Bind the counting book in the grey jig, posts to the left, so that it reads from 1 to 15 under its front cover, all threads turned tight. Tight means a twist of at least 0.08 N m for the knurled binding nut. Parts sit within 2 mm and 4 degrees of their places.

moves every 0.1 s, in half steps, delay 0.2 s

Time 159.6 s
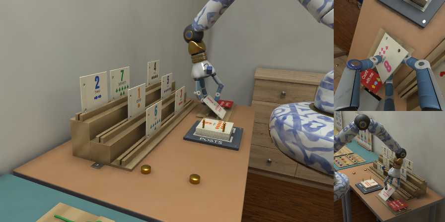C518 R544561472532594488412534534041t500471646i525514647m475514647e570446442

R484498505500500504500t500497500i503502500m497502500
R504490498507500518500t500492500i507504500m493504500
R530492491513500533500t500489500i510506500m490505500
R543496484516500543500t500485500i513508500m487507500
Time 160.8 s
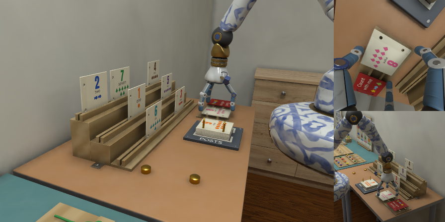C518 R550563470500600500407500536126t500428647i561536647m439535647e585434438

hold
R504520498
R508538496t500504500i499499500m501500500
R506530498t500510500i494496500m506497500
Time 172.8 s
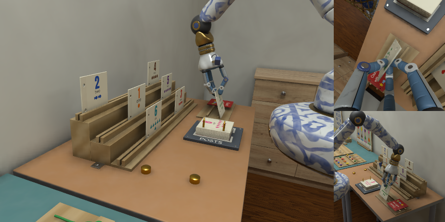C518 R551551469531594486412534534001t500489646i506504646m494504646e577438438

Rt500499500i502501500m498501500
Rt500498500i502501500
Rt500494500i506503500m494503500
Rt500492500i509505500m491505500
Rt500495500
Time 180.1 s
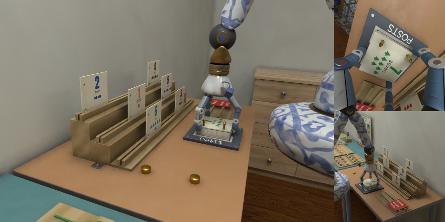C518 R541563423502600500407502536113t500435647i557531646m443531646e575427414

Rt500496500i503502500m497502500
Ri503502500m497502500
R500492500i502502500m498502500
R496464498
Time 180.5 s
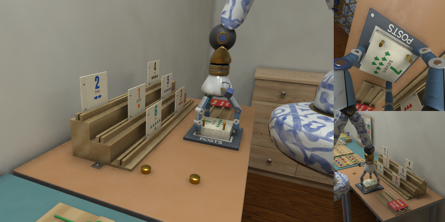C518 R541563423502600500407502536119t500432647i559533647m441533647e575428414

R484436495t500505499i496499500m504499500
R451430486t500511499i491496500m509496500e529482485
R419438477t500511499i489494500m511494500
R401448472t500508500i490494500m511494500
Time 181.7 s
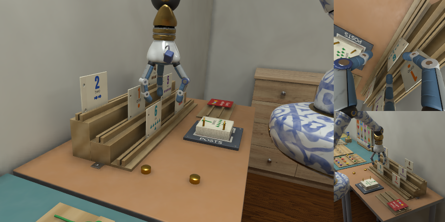C518 R498541411501600500407501536070t500451646i535520647m465520647e565433409

Rt500512500i489494500m510494500
R500500502t500512500i495497500m505497500
Rt500512500i496497500m504498500
R500500500t500501500i496498499m504498499
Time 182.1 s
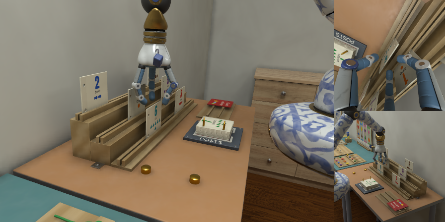C518 R494543410501600500407500536041t500466647i523513647m478513647e562436409

Rt500503498i491495497m508495497
R502508500t500505500i496498500m504498500
R504528500
R504536500t500503501i498499501m502499501
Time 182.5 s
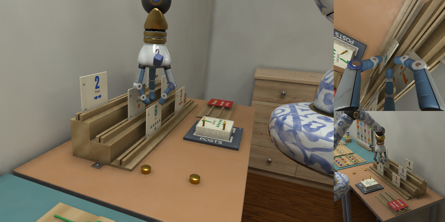C518 R494544410500600500407500536026t500474646i517510646m484509646e562436409

R502522500t500504500i496498500m503498500
R502508500t500505500m504497500
Rt500505500i496498500m504498500
R500502500t500505500i496498500m504498500
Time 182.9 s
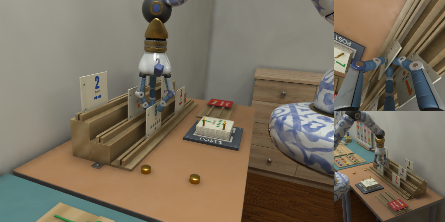C518 R494549410500600500407500536016t500481647i512507646m488507646e560437409

Rt500505500i496498500m504498500
Rt500505500i496497500m504497500
Rt500505500i496497500m504497500
Rt500501499i499499499m501499499
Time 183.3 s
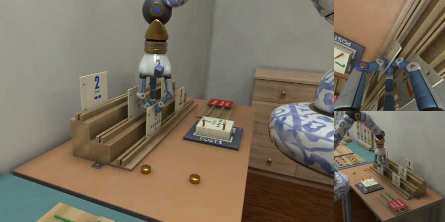C518 R494550410500600500407500536006t500487647i509505647m491505647e559438409

R502486504t500504497i495497496m506496496
R508462508t500508495i490494493m510494493
R529444523498500496500t500510495i488493492m512493492
R560442550496500490500
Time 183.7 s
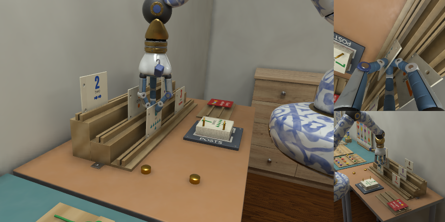C518 R495547411500600500407500536002t500488646i507504646m493504646e562436409

R581448571496500488500
R589454580495500486500
R593462584495500484500
R592476590495500484500
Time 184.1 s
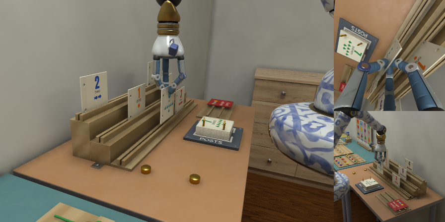C518 R506537420505600498407505536001t500489646i506504645m494504646e571430412

R590492594495500482500
R588508599495500482500
R582522601493500482500
R576536601493500482500
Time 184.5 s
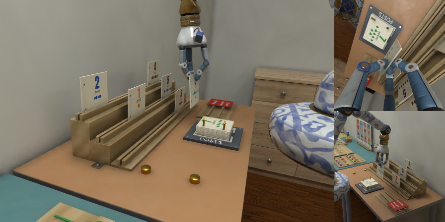C518 R528531441517598493408518536001t500489646i506504645m494504646e581426419

R570544597495500484500e492530560
R564544590497500486500
R551540570498500488500
R530534541
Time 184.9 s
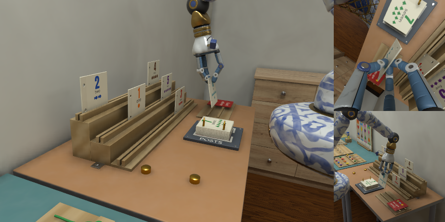C518 R545539462528595488411530534001t500489646i506504645m494504646e580432431

R513524516
R504510502
R500502500
hold
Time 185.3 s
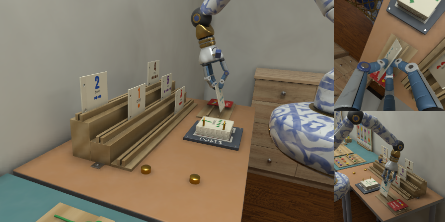C518 R551546469532594487412534534001t500489646i506504645m494504646e579435435

hold
R500510498500498498500
R500522498
R500526500
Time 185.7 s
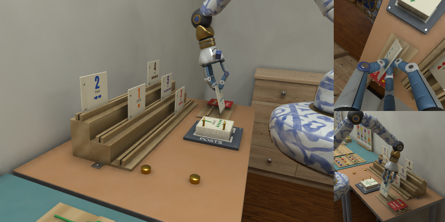C518 R551546469532594488412534534001t500489646i506504645m494504646e578436436

R500524500502500500500t500507497i492495495m508495495
R500514500t500502499i497498498m503498498
Rt500499500i501500500m499500500
Rt500499500i501501500m499501500
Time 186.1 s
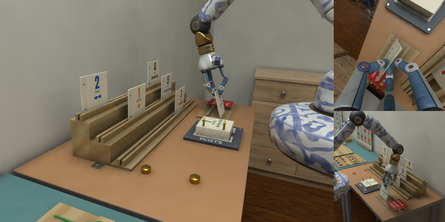C518 R551551469533594488412535533001t500489646i506504646m494504646e577437437

Rt500499500i502501500m498501500
R500500500t500498500i502501500
Rt500494499i506503500m493503500
Rt500492499i508504500m491505500
Rt500495500
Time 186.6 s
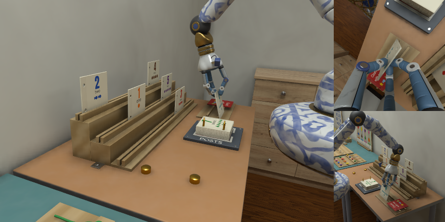C518 R551551469533594488412535533006t500487647i508505646m492505646e576438437

Ri505502501
R498502500t500498501i505503501m496502501
R486514505t500494501i507504501m494503501
R474528511498500502500t500497500i503502500m497502500
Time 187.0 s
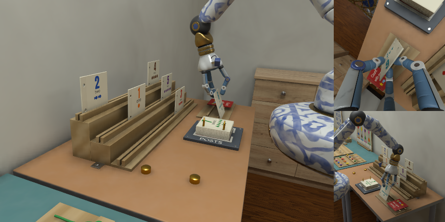C518 R551551469533594488412535533022t500480646i516509646m484510646e576438437

R472538511t500494500i506503500m494504500
R476540509t500499500i502501500m498501500
R482544505t500494500i506503500m494503500
R486542505t500498500i502501500m498501500
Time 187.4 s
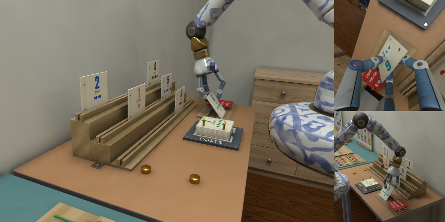C518 R546558471532594487412534533035t500474647i522513647m478513647e572444441

R484520507t500493500i506504500m494503500
R484498507502500504500t500498500i502501500m498501500
R504490498507500518500t500493500i506503500m494503500
R528492489513500533500t500490500i509505500m491505500
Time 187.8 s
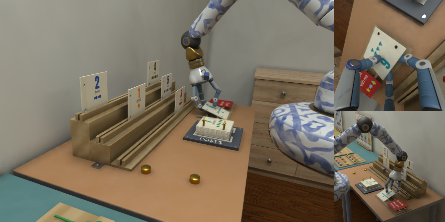C518 R543564472532594488412535533044t500470647i526515647m474515647e569449443

R543496484516500543500t500485500i513508500m487508500
R543500484514500541500t500483500i515509500m485509500
R528500491509500526500t500483500i516509500m484509500
R510500498t500483500i516509500m484509500
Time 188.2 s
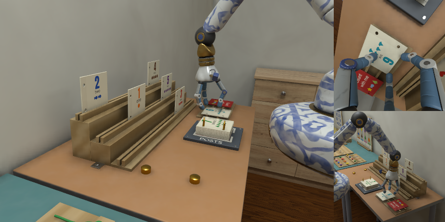C518 R547563471512599496407512535066t500458647i535520647m465520647e579438439

Rt500483500i516509500m484509500
R500500500t500484499i514508499m486508499
hold
Rt500495500
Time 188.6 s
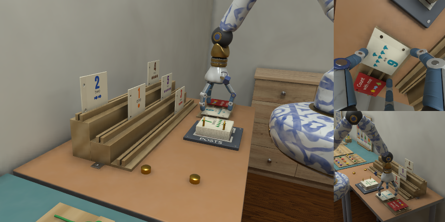C518 R550564470500600500406500535111t500436647i555532647m445532647e585434438

Rt500499500i501501500m499501500
Rt500501500
R502506498
R504524496500502502500
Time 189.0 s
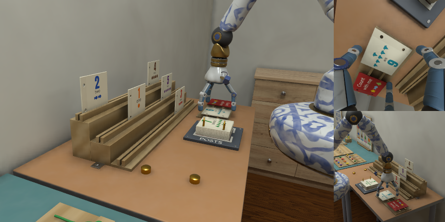C518 R550563470500600500407500535130t500426647i563537646m437537646e585434438

R506534494t500505500i497498500m504498500
R504524496t500510500i492495500m508495500
Rt500511500i490494500m510494500
Rt500508500i490494500m510494500
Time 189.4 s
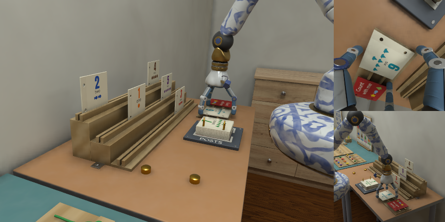C518 R551568469500600500407500536125t500430647i561536647m439535647e583436440

Rt500499500i499499500m501499500
Rt500498501i494497501m506497501
R500500500t500502501i490495501m510495501
hold
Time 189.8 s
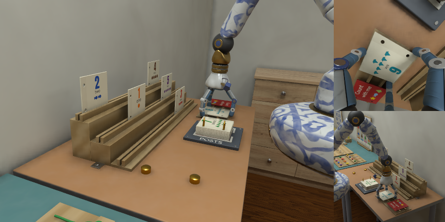C518 R551569469500600500407500536113t500436646i557532646m444532646e583436440

Rt500504501i491497501m509497501
R498490494
R493456470
R486430443
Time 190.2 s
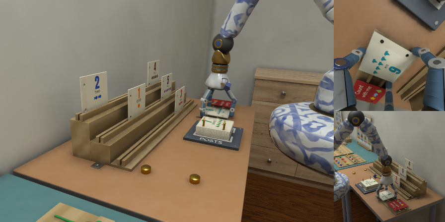C518 R551569468500600500407500536112t500435647i556531646m444531646e583436440

R480436409500500498500
R477456387
R477476377
R481486379498500498500
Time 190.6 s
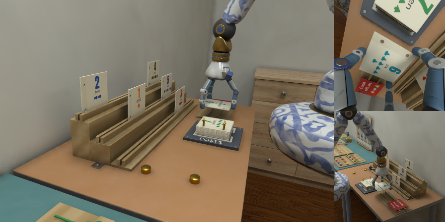C518 R546556450500600501407500536112t500435648i556531646m444531646e586426424

R484492399
R487494424
R492498458
R497500482
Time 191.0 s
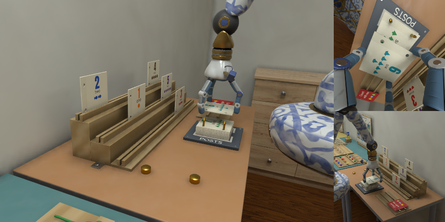C518 R543553429501600501407501536112t500435648i556531646m444531646e585423413

hold
hold
Rt500502500
hold
hold
